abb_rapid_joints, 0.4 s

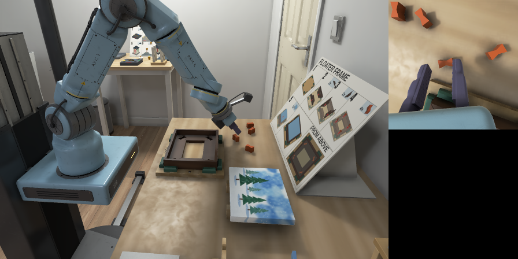R joints 21 34 37 123 -130 10 -79, 573 110 851, 52 27 -81, 47 -88 0, 34. Torso joints 424. Camera 525 -696 1249, -11 89 -44, 99 11 -3
MoveAbsJ [20.9,33.9,37.3,122.7,-130.1,9.9,-79.4], vmax, fine, tool0;
g_MoveTo 33.8;
Set_torso [423.6];

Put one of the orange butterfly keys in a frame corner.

MoveAbsJ [22.7,36.9,40.1,123.2,-133.6,13.9,-79.4], vmax, fine, tool0;
